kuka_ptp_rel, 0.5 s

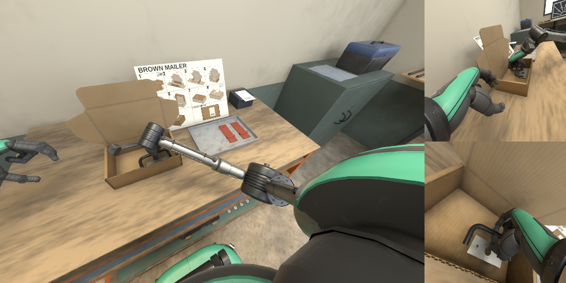R joints 42 14 -47 95 7 -83 48, 551 -21 24, 0 0 -100, 100 -1 0, 1, tips 18 35 106, 20 56 108, 7 45 62, -10 42 56, -22 42 51. L joints 45 56 -32 79 121 -72 -45, 529 256 141, -15 -53 -84, -62 71 -34, 48, tips 15 -15 124, 24 -78 125, 6 -78 125, -9 -40 66, -21 -39 59. Torso joints 233. Base. Head -28 40. Camera 135 -39 504, 58 -36 -73, -46 -89 6

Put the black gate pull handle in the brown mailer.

R: PTP_REL {A1 -0.32, A2 -0.02, A3 -0.16, A4 -0.56, A5 -0.27, A6 0.77, A7 0.13}
R: GRIP(0.0)
L: PTP_REL {A1 0.03, A2 -0.04, A3 -0.02, A4 -0.06, A5 -0.02, A6 -0.02, A7 -0.01}
L: GRIP(48.1)
